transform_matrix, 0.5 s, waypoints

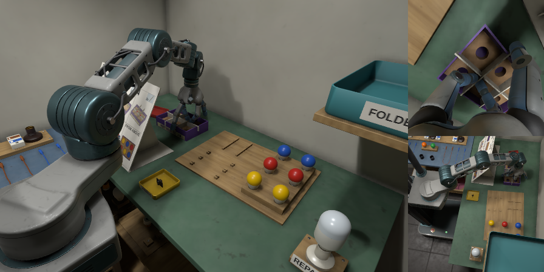R 692 276 46, -1 4 -100, -2 100 4, 0, tips 0 -7 157, 99 0 155, 0 10 157, -97 0 156. Base. Camera 40 -422 533, 63 59 -51, 70 -72 3
matrix: -1.000 -0.016 -0.006 0.692 -0.017 0.999 0.038 0.276 0.006 0.038 -0.999 0.046; gripper: 0.000; thumb: 0.000 -0.007 0.157; index: 0.099 0.000 0.155; middle: 0.000 0.010 0.157; ring: -0.097 0.000 0.156
base: 0.000 0.000 0.000

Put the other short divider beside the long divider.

matrix: -1.000 -0.017 -0.006 0.691 -0.017 0.999 0.038 0.276 0.005 0.038 -0.999 0.046; gripper: 0.018; thumb: 0.000 -0.021 0.157; index: 0.106 0.000 0.151; middle: 0.000 0.022 0.157; ring: -0.105 0.000 0.152
